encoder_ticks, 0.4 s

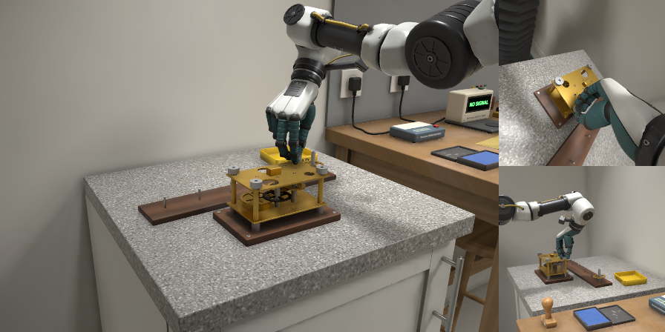R joints 53 34 41 56 -108 -100, 507 -447 975, 1 0 -100, 11 99 0, 8, tips 14 35 124, 24 61 126, 5 55 124, -11 43 56, -22 42 51. Torso joints 440. Base. Camera 198 306 1227, 45 -83 -32, -88 -48 0
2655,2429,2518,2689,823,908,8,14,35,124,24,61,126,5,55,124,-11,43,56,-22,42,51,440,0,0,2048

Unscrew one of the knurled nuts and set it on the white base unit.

2488,2492,2763,2815,933,1205,10,14,33,124,23,63,126,5,57,124,-11,43,56,-22,42,51,440,0,0,2048
